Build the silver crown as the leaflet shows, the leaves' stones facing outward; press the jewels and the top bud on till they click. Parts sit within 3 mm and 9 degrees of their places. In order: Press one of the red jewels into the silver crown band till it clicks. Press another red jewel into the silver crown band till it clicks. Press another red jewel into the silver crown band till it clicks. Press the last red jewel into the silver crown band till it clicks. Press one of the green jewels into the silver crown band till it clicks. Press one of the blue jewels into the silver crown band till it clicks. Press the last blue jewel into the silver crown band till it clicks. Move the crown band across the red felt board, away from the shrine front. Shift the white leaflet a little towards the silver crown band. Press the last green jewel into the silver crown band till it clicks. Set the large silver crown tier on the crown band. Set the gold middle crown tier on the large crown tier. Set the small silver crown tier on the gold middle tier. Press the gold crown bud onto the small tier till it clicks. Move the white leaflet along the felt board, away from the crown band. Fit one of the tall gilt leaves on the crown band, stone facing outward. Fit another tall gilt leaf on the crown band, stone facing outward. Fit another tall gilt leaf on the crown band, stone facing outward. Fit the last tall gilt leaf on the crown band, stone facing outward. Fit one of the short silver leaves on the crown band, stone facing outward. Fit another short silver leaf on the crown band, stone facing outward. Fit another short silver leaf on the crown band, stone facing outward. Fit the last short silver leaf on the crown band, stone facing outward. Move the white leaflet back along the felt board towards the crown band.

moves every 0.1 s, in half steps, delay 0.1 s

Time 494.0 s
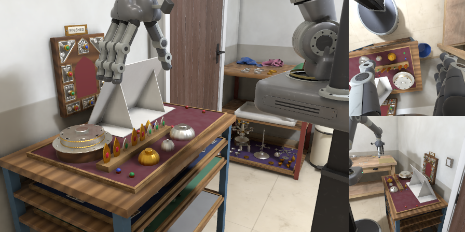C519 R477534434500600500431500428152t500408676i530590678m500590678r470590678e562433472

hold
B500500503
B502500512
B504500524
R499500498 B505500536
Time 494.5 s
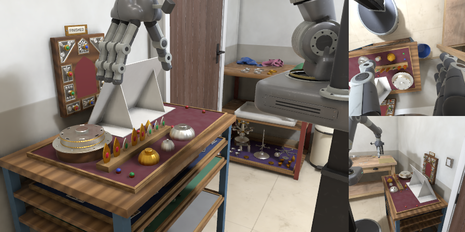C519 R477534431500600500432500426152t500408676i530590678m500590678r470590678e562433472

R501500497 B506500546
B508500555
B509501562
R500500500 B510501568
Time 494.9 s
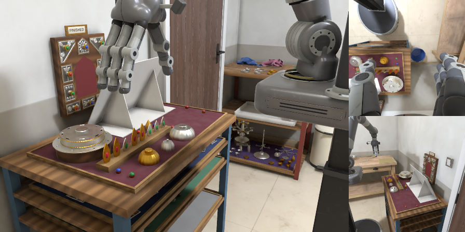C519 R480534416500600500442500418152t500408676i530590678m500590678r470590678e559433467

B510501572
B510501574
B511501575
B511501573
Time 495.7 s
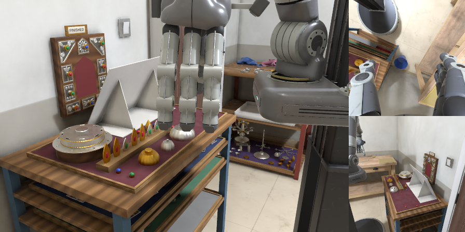C519 R506534367500600500485500401152t500408676i530590678m500590678r470590678e553433448

B506500540
R498500501 B504500529
B502500517
R497500504 B501500507
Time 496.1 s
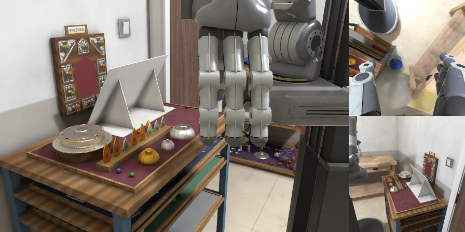C519 R515534357500600500496500400152t500408676i530590678m500590678r470590678e553433443

hold
hold
hold
hold
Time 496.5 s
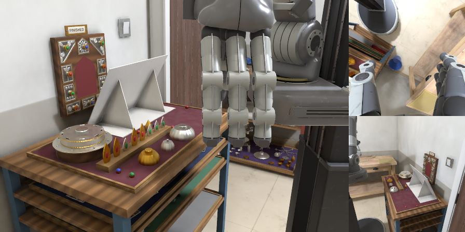C519 R515534357500600500497500400152t500408676i530590678m500590678r470590678e553433442

Ri500503499r500503499
Ri500513494r500513494
Ri500520490r500520490
Ri500528483r500528483
Ri500521485r500521485
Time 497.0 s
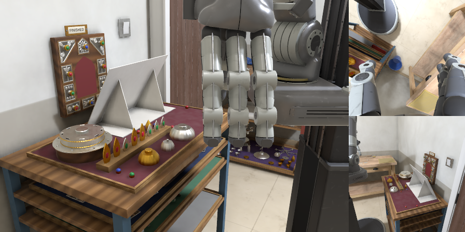C519 R515534357500600500497500400152t500408676i530598675m500590678r470598675e553433442

Ri500511491r500511491
Ri500505496r500505496
hold
Rt500501500i500507494m500499500r500507494
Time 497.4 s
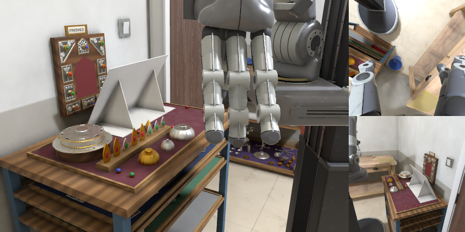C519 R515534357500600500497500400152t500407676i530618663m500590678r470618663e553433442

R493500517500508500500t500509500m500491500
R482500542500522500500t500512500m500488500
R472498571501536502500t500511499m500489499
R462498596501548502500t500509499m500490499
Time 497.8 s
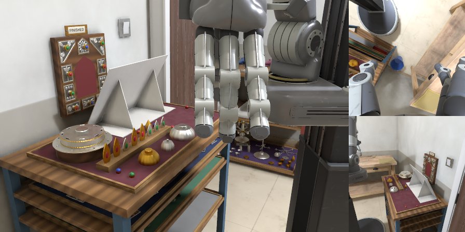C519 R514534361500600500489500401143t500415677i530624657m500582679r470624657e555432445

R457500609501556502500t500507500m500489500
R456500612501558502500t500507500m500488500
R456500612501556502500t500507500m500488500
R455500610503556501500t500507500m500488500
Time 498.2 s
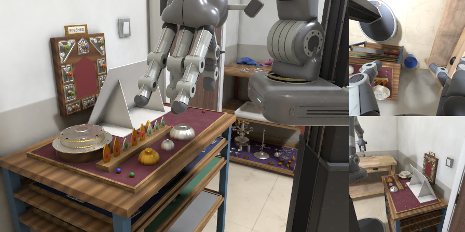C519 R504534384498600500450500414120t500425676i530625657m500568678r470625657e564428454

R453500611503558501500t500508500m500488500
R453500611503558501500t500508499m500488500
R454500613504558500500t500509500m500488498
R454500613504558500500t500509500m500488492
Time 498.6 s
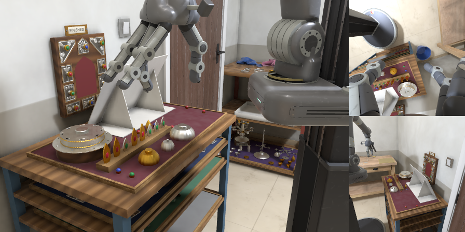C519 R495534406498600501420499440100t500432676i530625657m500555678r470625657e570426460

R453500611504556500500t500510500m500488487
R453500611504556500500t500510500m500488485
R454500613504558503500t500510500m500489490
R453500611504558503500t500509498m500490495
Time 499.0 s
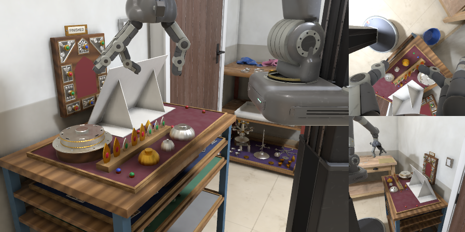C519 R483534435500600504401501486070t500443676i530625657m500537665r470625657e569426463

R453500611504556500500t500512490m500491498
R453500611504556498500t500512486
R453500611504558498500t500511484
R454500613503558501500t500511489m500498500
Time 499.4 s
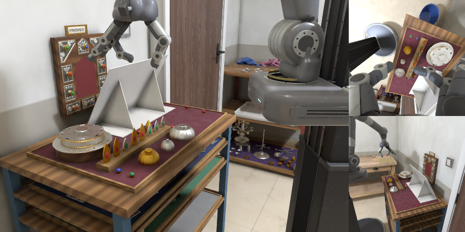C519 R473534460503600506405501531044t500458668i530625657m500526660r470625657e562427465

R454500613503556501500t500508495
R454500613504556498500t500507499
R453500611504558498500t500505501
R453500611503558501500t500505501
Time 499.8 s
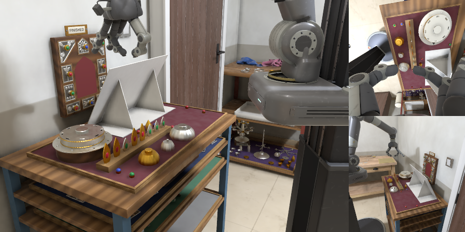C519 R463534485507600505428501570032t500469657i530625657m500524660r470625657e550430469

R454500613502556499500t500504500i500499500m500497499r500499500
R454500613502556499500i500500499m500499500r500500499
R452502614502558499500t500502499i500499501m500495499r500499501
R454500613502558499500t500501500i500502499m500501501r500502499
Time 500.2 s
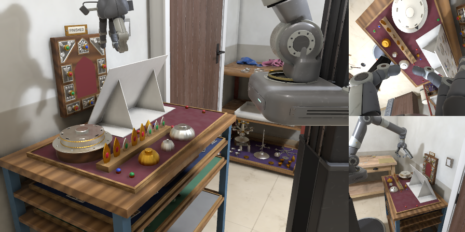C519 R452534510510599503467501594025t500474658i530623658m500522660r470623658e534438476

R454500613502556499500
R454502613502556499500
R457508605502554499500
R462516593500548500500m500501500
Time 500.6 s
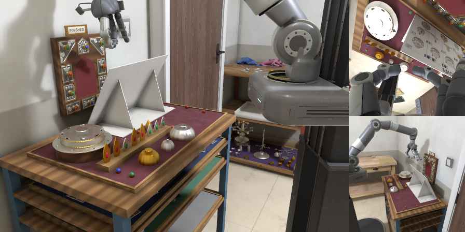C519 R442534536512599498511500599025t500474658i530624657m500523660r470624657e518452487

R472528567500532500500
R486538536501516502500
R494530512501506502500
hold
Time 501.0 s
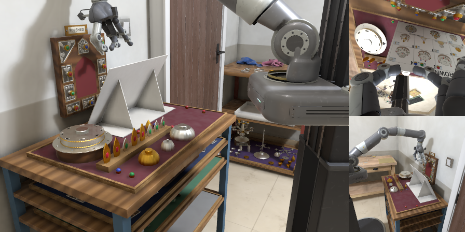C519 R436539551513599495536500593026t500474658i530624658m500523660r470624658e508467498

hold
hold
hold
hold
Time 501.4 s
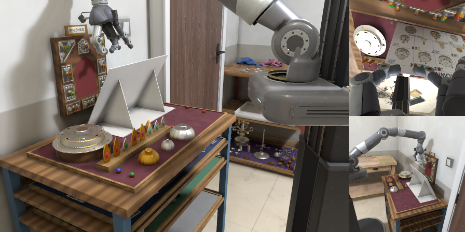C519 R435541551512599495538500593026t500474658i530624658m500524660r470624658e508467498

R525506501500504500500
R554510507500508500500
R584510509500512500500
R603514511500514500500
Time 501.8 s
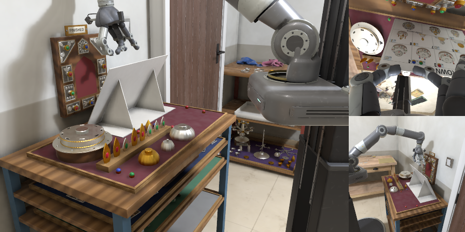C519 R444543552512599494542500591026t500474658i530624658m500524660r470624658e512462497

R610518512500514500500
R612518516500516500500
R613518515502516499500
R612522517501512497500
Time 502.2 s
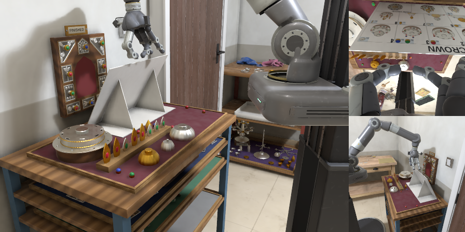C519 R468547555510599493552500585026t500474658i530624658m500524660r470624658e525448493

R605532525502500499500
R593546538502486499500
R575560555504466500500
R556570566505448502500
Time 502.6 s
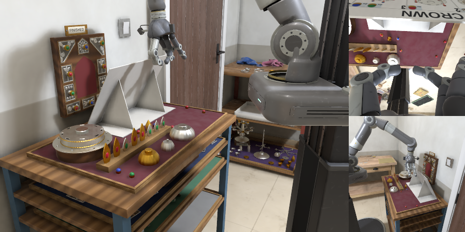C519 R489554561510599495551500586026t500474658i530624658m500524660r470624658e534442493

R544576570505440502500
R537580573506436504500
R535580574507434505500e511526566
R535580574506434508500
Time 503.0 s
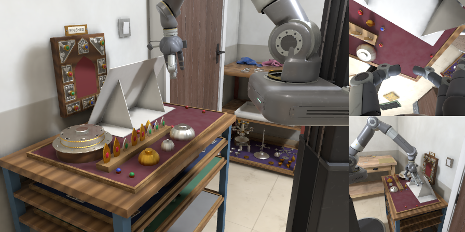C519 R500573579508600503502497600026t500474658i530624658m500524660r470624658e534446504

R538580575506434508500
R536580576504434509500
R536580576502434510500
R536576576502438508500
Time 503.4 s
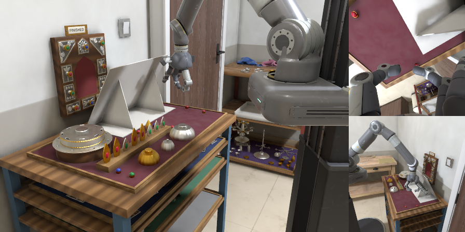C519 R509591595499600507453493588026t500474658i530624658m500524660r470624658e540454522

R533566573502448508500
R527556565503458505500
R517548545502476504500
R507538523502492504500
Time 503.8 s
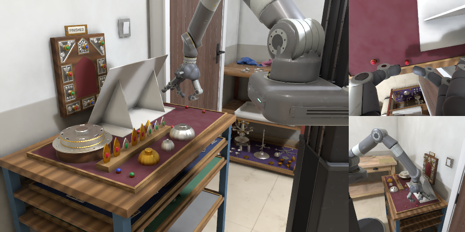C519 R515606610493600506425490565026t500474658i530624658m500524660r470624658e549467540

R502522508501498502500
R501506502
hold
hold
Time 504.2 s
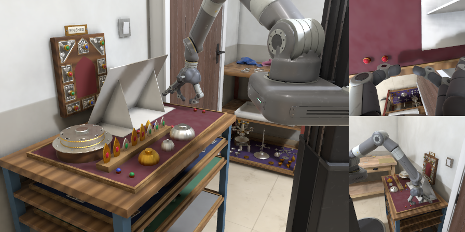C519 R516610612492599506423490563026t500474658i530624658m500524660r470624658e551472544

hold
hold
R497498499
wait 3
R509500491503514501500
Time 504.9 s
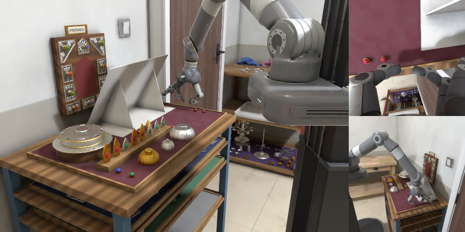C519 R516610612492599506424490564026t500474658i530624658m500524660r470624658e551471544

R516500482503530501500
R524500471503546501500
R527500465504556503500
R528500467504554503500
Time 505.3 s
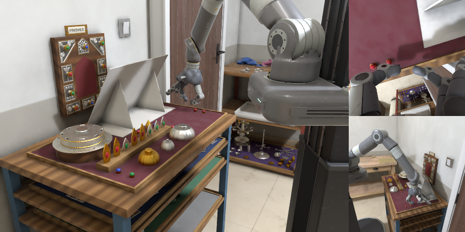C519 R519610608493599510439488578026t500474658i530624658m500524660r470624658e549468540

R526500470503548501500
R520500477503538501500
R512500483502526499500
R507498492502514499500
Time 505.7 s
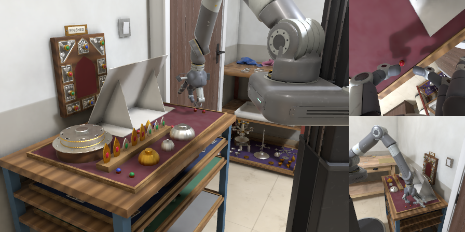C519 R524610602495599515472484595026t500474658i530624658m500524660r470624658e545463534

hold
hold
hold
hold
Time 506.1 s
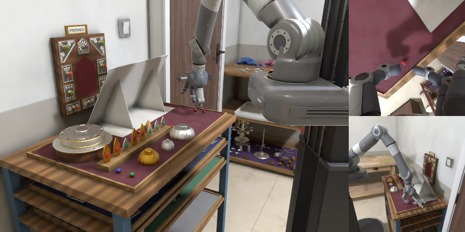C519 R525610601496599516478484596026t500474658i530624658m500524660r470624658e544462533

R499512498
R500524500
R500526500
R500522500
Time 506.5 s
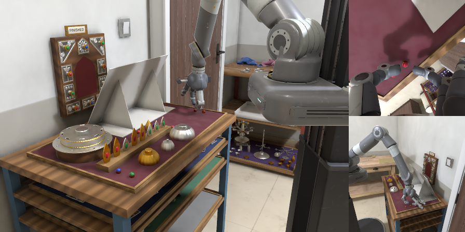C519 R525613601497599516478484596026t500474658i530624658m500524660r470624658e543464534

R500518500
R500512500
R500510500
R499508498
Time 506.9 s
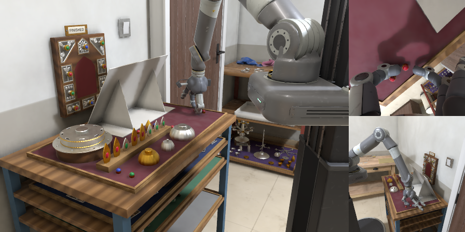C519 R525617601496599516478484596026t500474658i530624658m500524660r470624658e542467536

hold
hold
Rt500505501m500495500
hold
Rm500495500
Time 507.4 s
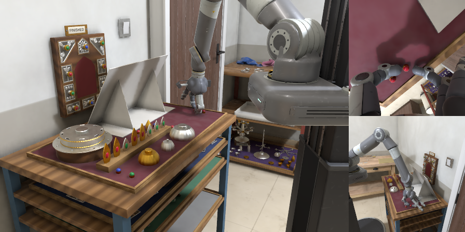C519 R525617601496599516478484596022t500477658i530624658m500521660r470624658e542467537

Rt500503500m500495500
Rt500503500m500495500
Rt500503500m500495500
Rt500504500m500494500
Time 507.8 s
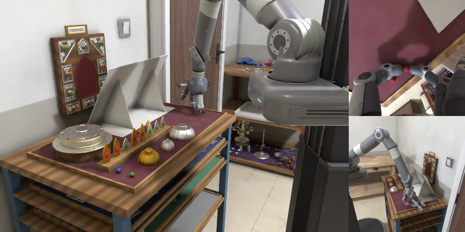C519 R525617601496599516478484596012t500480658i530624658m500516660r470624658e542467536

Rt500499499m500499499
Rt500501498i500499500m500496497r500499500
Rt500502498i500497503m500495497r500497503
Rt500503499i500496503r500496503
Ri500497502r500497502
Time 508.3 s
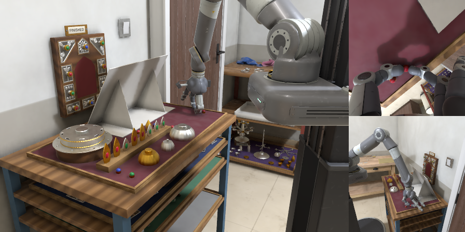C519 R525617601496599516478484596009t500481657i530620661m500513660r470620661e542467537

Rt500503499
Ri500494504r500494504
Ri500493505r500493505
R500490500
R500470500
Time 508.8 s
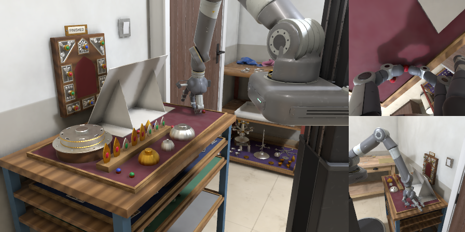C519 R525617601496599516478484596009t500481658i530614665m500513660r470614665e542467536

R502442499
R502412499t500504498i500497502m500494497r500497502
R497394499497502499500i500495503r500495503
R493386495497504499500t500505498i500494504m500493497r500494504
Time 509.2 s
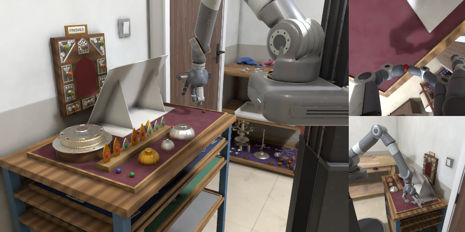C519 R525605601496599516478483596008t500481658i530610668m500513660r470610668e544459530

R480388485497508499500i500493504m500492496r500493504
R462396467497516499500t500506497i500493504m500491496r500493504
R442412452497526499500i500494503m500490495r500494503
R425432440496534497500t500507497i500494503r500494503
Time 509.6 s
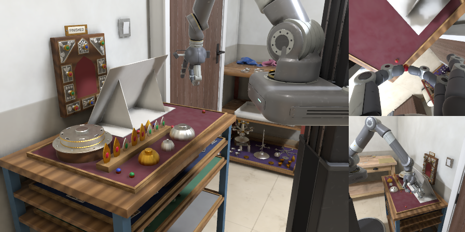C519 R521580597497599515485485598008t500482658i530603673m500513660r470603673e545447516

R416448431495542498500
R415454428496550500500i500496502r500496502e470488441
R416456425497554499500
R416460422497560499500
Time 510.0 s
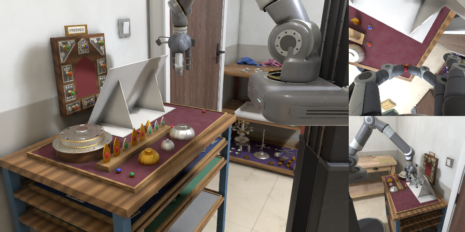C519 R504567582502599513517487598008t500482658i530597675m500513660r470597675e539442501

R414462421498562501500
R416464422496564502500
R419464423496564502500
R417464424498564501500
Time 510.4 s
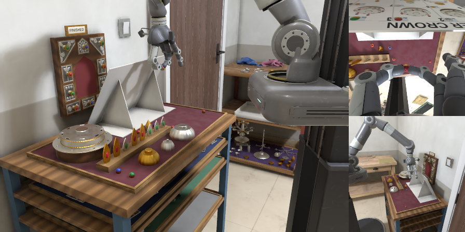C519 R487559567506599510555488583008t500482658i530596676m500513660r470596676e532442489

R416464422498564501500
R416466422498562501500
R416470425498558501500
R411478425497552504500
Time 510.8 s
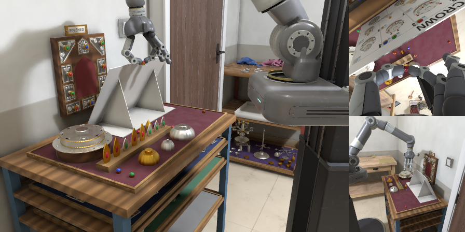C519 R467550547509600505591490541008t500482658i530596676m500513660r470596676e525444479

R406486429499542503500
R404494433499534503500
R402502434499528503500
R401508436499526503500
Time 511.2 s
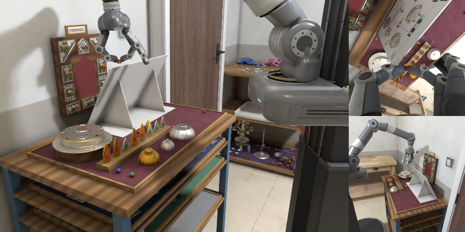C519 R446546531508600501599492507008t500482658i530596676m500513660r470596676e515451472

R408528442499522503500
R427560453500518504500
R450588469500512504500
R476606487
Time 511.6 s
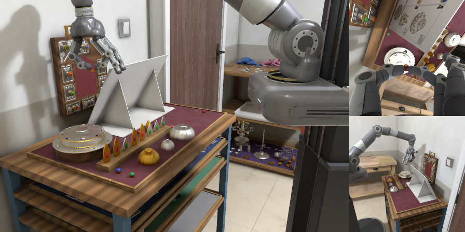C519 R428551519508600500599492491008t500482658i530596676m500513660r470596676e504464468

R495618498
R502622504
R502614504
R504604503e480538509
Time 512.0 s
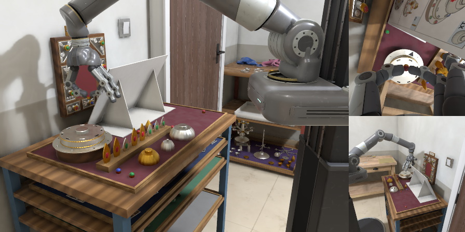C519 R422579516507600499599493487008t500482658i530596676m500513660r470596676e497475468

R504584503501500502500
R504562503
R503540501
R500516500
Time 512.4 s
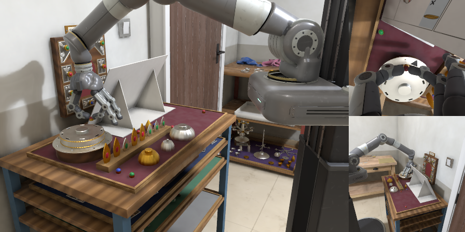C519 R423598516506600499599494487008t500482658i530596676m500513660r470596676e493484469

hold
hold
hold
R501510502
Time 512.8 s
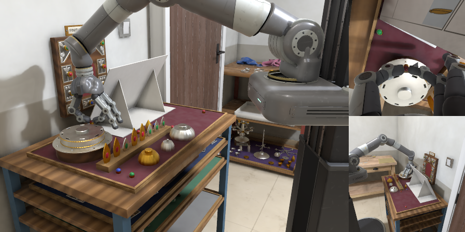C519 R423600516506600499599494487008t500482658i530596676m500513660r470596676e492484470

R501520502
R500522500
R500516500
R500512500
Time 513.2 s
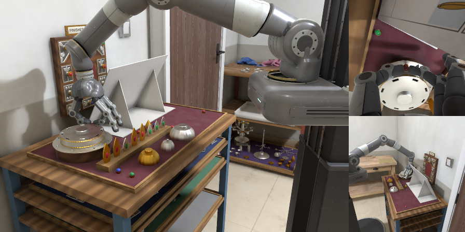C519 R423603516506600499599494487008t500482658i530596676m500513660r470596676e491486470

R500510500
R500508500
R500506500
hold
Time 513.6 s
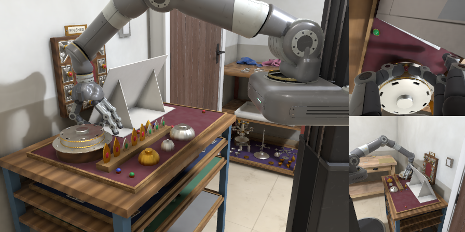C519 R423606516506600499599494487008t500482658i530596676m500513660r470596676e491488470

hold
R500510500
R502514499
R502520499
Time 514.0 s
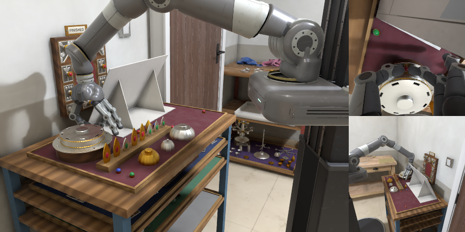C519 R423606516506600499599494487008t500482658i530596676m500513660r470596676e491488470

R502524499
R502522499t500505498i500499500m500490497r500499500
R502518499i500500499m500490497r500500499
R502506499
